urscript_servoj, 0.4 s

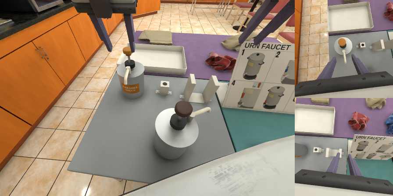R joints 152 74 -117 106 -82 108 57, 406 -443 320, 28 -16 -95, -50 -87 0, 34. L joints 104 4 -69 75 -97 102 50, 515 -50 300, 32 -12 -94, -36 -93 0, 64. Torso joints 311. Base. Head -17 50. Camera 144 -23 476, 61 -19 -77, -30 -96 0
servoj([2.6535, 1.2949, -2.0456, 1.8525, -1.4387, 1.8796, 0.9944]) # right
rq_move(188) # right
servoj([1.8177, 0.0646, -1.2116, 1.3167, -1.6993, 1.7735, 0.8761]) # left
rq_move(127) # left
set_torso([0.311])
set_base([0.000, 0.000, 0.0000])
set_head([-0.3011, 0.8716])

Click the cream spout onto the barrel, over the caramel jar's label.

halt
